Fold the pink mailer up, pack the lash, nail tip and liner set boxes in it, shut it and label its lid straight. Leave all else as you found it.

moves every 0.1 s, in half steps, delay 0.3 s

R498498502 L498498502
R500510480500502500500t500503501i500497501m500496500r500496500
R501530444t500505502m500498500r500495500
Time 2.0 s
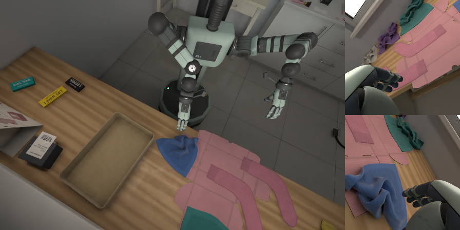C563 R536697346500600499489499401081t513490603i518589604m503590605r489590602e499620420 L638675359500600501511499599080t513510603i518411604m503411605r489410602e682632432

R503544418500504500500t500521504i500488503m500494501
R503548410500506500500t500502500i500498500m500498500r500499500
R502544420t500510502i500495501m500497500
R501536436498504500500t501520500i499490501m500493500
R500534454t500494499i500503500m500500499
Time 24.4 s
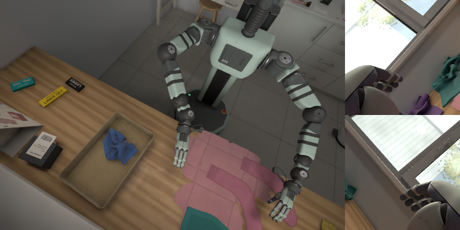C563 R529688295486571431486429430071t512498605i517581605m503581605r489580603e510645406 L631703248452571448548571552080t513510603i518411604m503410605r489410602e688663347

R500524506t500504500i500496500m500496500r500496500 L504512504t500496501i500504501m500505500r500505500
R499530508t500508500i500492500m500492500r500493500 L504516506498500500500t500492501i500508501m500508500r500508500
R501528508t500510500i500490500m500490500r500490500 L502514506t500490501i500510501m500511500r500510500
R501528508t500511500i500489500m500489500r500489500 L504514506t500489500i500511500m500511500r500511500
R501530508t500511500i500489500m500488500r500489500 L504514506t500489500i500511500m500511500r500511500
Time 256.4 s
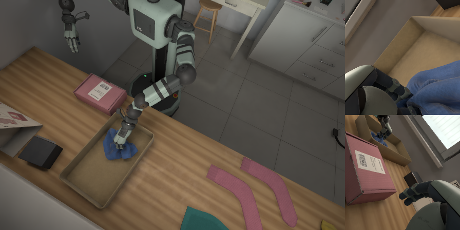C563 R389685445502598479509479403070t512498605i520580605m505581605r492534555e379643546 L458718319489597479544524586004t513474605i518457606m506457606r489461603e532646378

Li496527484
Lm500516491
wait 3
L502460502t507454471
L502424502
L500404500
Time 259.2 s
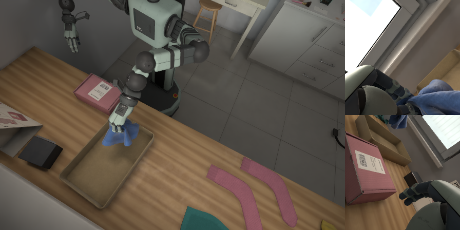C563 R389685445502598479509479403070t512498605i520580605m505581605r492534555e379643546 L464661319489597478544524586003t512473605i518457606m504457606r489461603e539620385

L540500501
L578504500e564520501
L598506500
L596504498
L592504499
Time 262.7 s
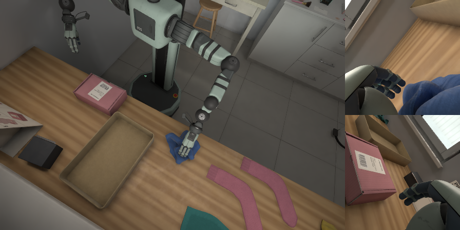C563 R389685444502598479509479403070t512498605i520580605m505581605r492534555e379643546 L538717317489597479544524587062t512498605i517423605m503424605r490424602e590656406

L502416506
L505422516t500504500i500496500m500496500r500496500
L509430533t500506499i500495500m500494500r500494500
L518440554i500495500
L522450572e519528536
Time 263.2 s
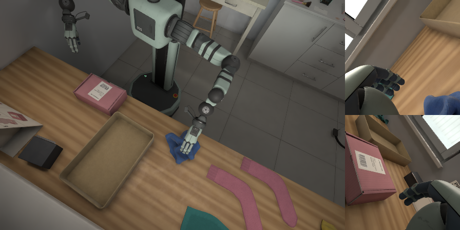C563 R389685445502598479509479403070t512498605i520580605m505581605r492534555e379643546 L538698319489597478544524587074t512504605i517418605m503418605r490417603e592657408

L527454584
L527460586
L518476556
L506492521
hold
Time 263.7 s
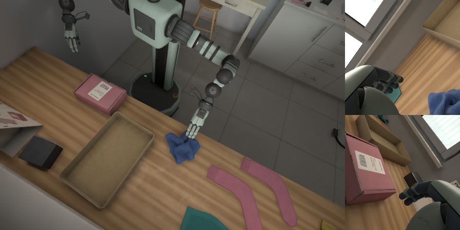C563 R389685445502598479509479403070t512498605i520580605m505581605r492534555e379643546 L544685337489597478543525587080t512509603i518413605m503412605r489412603e596666418

hold
hold
hold
L500496504
L498496504
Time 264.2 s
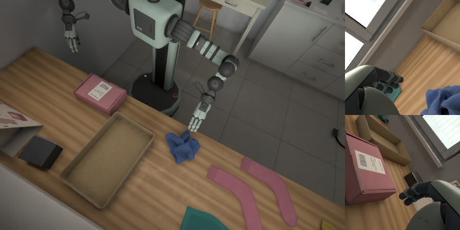C563 R389685444502598480509479403070t512498605i520580605m505581605r492534555e379643546 L545684340489597478544524587080t512509603i518413605m503412605r489412603e597667419

hold
hold
hold
hold
hold
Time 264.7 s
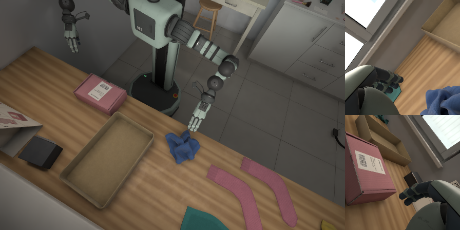C563 R389685445502598479509479403070t512498605i520580605m505581605r492534555e379643546 L545683340489597478544524587080t512509603i518413605m503412605r489412603e597666419

hold
hold
hold
hold
hold
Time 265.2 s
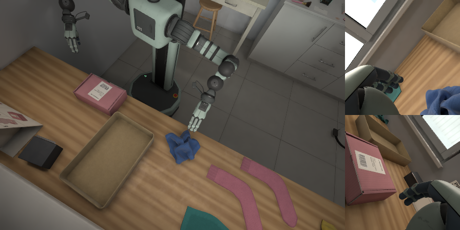C563 R389685445502598479509479403070t512498605i520580605m505581605r492534555e379643546 L545683340489597478544524587080t512509603i518413605m503412605r489412603e597666419

hold
hold
hold
hold
hold
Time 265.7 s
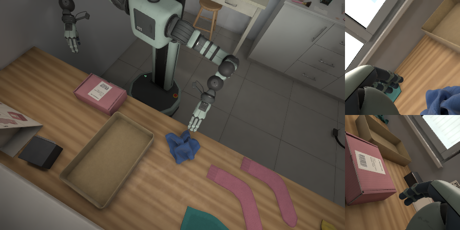C563 R389685445502598479509479403070t512498605i520580605m505581605r492534555e379643546 L545683340489597478544524587080t512509603i518413605m503412605r489412603e597666419

done
